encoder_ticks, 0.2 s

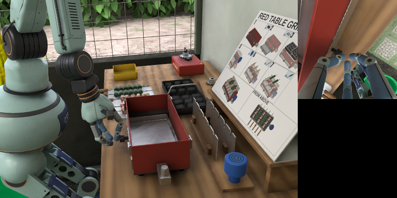R joints 55 24 135 75 22 55, 239 -281 41, 29 1 -96, -96 2 -29, 11, tips 0 -13 146, 12 7 147, -12 7 147. Torso joints 252. Base. Camera 279 -1024 507, 10 90 -42, 99 -13 -5
2677,2319,3585,2897,2301,2675,11,0,-13,146,12,7,147,-12,7,147,252,0,0,2048

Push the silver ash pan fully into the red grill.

2675,2320,3584,2898,2301,2676,13,0,-15,147,12,7,147,-12,7,147,252,0,0,2048
